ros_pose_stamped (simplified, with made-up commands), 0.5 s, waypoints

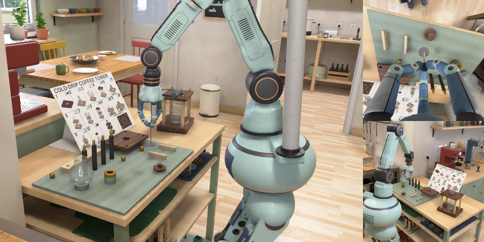R 392 1 189, 0 0 -100, 67 74 0, 7, tips 0 -10 145, 12 7 145, -9 6 146. Base. Camera 262 1290 657, 1 -94 -33, -100 -3 4
pose: {position: {x: 0.3917, y: 0.0007, z: 0.1891}, orientation: {x: -0.357, y: -0.934, z: -0.001, w: 0.001}}
gripper: {position: 0.0068}
thumb: {thumb_x: 0.0000, thumb_y: -0.0098, thumb_z: 0.1450}
index: {index_x: 0.0117, index_y: 0.0066, index_z: 0.1452}
middle: {middle_x: -0.0094, middle_y: 0.0058, middle_z: 0.1457}
base: {forward: 0.0000, left: 0.0000, turn_left: 0.000}

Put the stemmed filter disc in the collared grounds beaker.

pose: {position: {x: 0.3746, y: -0.1098, z: 0.2291}, orientation: {x: -0.460, y: -0.888, z: 0.003, w: -0.001}}
gripper: {position: 0.0215}
thumb: {thumb_x: 0.0000, thumb_y: 0.0137, thumb_z: 0.1295}
index: {index_x: -0.0182, index_y: -0.0096, index_z: 0.1213}
middle: {middle_x: 0.0204, middle_y: -0.0113, middle_z: 0.1190}
base: {forward: -0.0002, left: -0.0003, turn_left: 0.000}
